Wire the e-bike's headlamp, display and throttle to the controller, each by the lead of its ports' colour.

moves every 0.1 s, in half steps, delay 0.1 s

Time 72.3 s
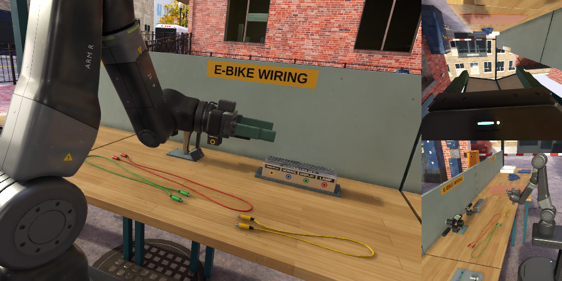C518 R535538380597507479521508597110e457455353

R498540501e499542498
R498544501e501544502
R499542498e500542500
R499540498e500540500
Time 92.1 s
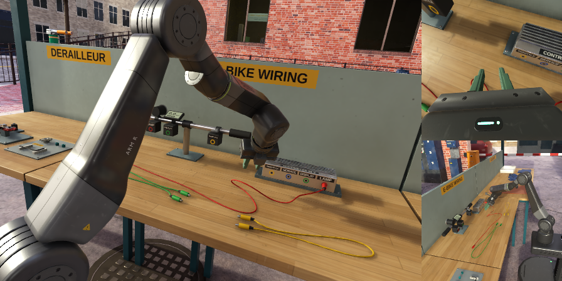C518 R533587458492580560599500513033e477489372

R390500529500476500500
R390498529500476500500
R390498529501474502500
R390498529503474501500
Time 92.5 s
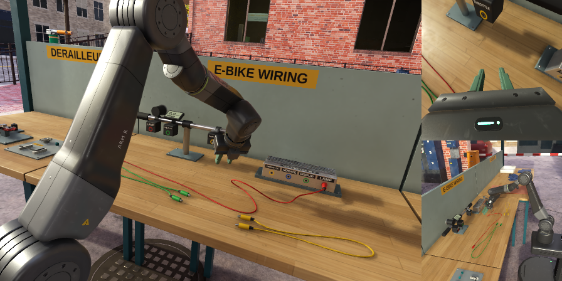C518 R512587463483580558596500529033e468487373

R390498529503474501500
R390498529500474500500
R390500529500476500500
R390500529501476502500
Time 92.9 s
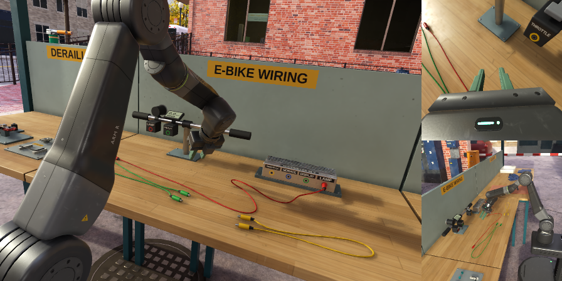C518 R489587470472579554589500547033e461486375

R390498529501474502500
R390498529500474500500
R392498528500476500500
R391500526501476502500
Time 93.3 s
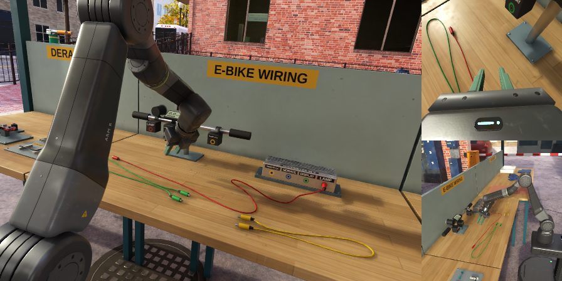C518 R465587477462579548578500562033e453487379

R391498526501474502500
R392498528503474501500
R394504527503476501500
R399512525501478502500
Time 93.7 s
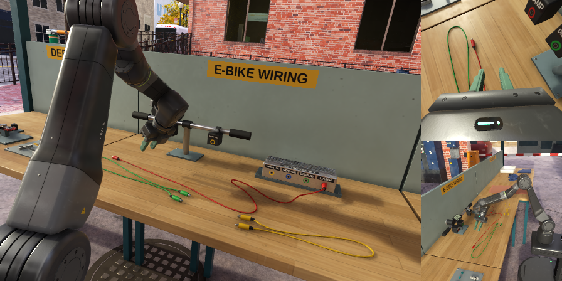C518 R442587483454579541566500576033e446489385

R411518522501480502500
R424522518500482500500
R447520514500488500500
R468514506501492502500
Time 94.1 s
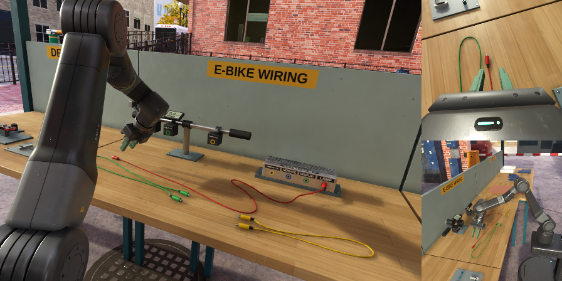C518 R424592488448579533554500584033e440493392

R486506502
R496502500
hold
hold
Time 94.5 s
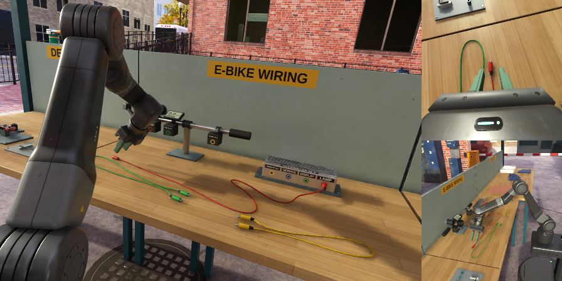C518 R421593489447578532552500585033e440494393

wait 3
R503498497
R504498494
hold
hold
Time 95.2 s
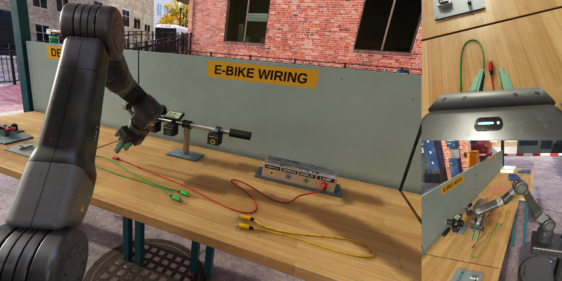C518 R421593488447578532552500585033e440494392

hold
R497514499500502500489
R491530500
R484540503500502500500
R479538507500502500500
